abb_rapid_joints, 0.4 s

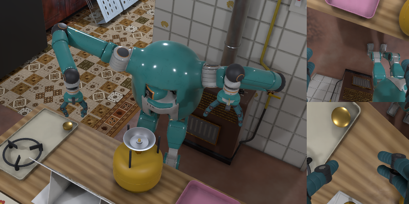R joints 103 116 -82 133 103 -78 -77, 342 -384 175, 1 0 -100, -44 90 -1, 58, tips 0 -38 146, 12 37 147, -12 37 147. L joints 137 93 -74 104 -58 115 -41, 394 318 417, 0 0 -100, 0 -100 0, 126, tips 0 75 145, 12 -74 147, -12 -74 147. Torso joints 413. Base. Camera 1617 259 1524, -73 -15 -66, -25 96 7
T_ROB_R: MoveAbsJ [102.7,116.2,-81.7,132.5,102.5,-77.9,-77.0], vmax, fine, tool0;
T_ROB_R: g_MoveTo 58.0;
T_ROB_R: Set_thumb [0.0,-38.0,145.6];
T_ROB_R: Set_index [11.5,37.1,146.5];
T_ROB_R: Set_middle [-11.5,37.1,146.5];
T_ROB_L: MoveAbsJ [137.3,93.0,-74.4,104.0,-58.2,115.2,-41.2], vmax, fine, tool0;
T_ROB_L: g_MoveTo 126.1;
T_ROB_L: Set_thumb [0.0,75.1,145.4];
T_ROB_L: Set_index [11.5,-74.1,146.5];
T_ROB_L: Set_middle [-11.5,-74.1,146.5];
Set_torso [413.1];
Set_base [0.0,0.0,0.0];

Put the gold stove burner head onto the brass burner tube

T_ROB_R: MoveAbsJ [100.8,125.7,-94.4,131.5,97.1,-68.9,-100.9], vmax, fine, tool0;
T_ROB_R: g_MoveTo 60.6;
T_ROB_R: Set_thumb [0.0,-39.1,145.7];
T_ROB_R: Set_index [11.5,38.7,146.7];
T_ROB_R: Set_middle [-11.5,38.3,146.6];
T_ROB_L: MoveAbsJ [137.1,93.0,-74.5,104.0,-58.3,115.1,-41.3], vmax, fine, tool0;
